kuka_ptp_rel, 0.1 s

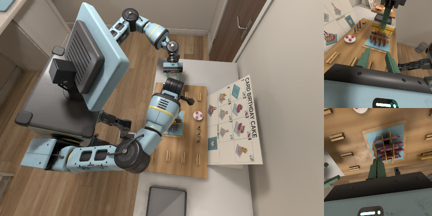R joints 136 0 -98 75 -69 88 73, 493 65 149, -1 0 -100, 1 -100 0, 1. L joints -48 109 66 106 -18 49 -86, 485 224 140, 10 -92 -38, -99 -11 -1, 44. Torso joints 397. Base. Camera 501 -273 898, -7 41 -91, 99 12 -3

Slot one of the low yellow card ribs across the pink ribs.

R: PTP_REL {A1 -0.46, A2 -0.01, A3 -0.30, A4 0.21, A5 -0.37, A6 -0.47, A7 0.14}
R: GRIP(0.0)
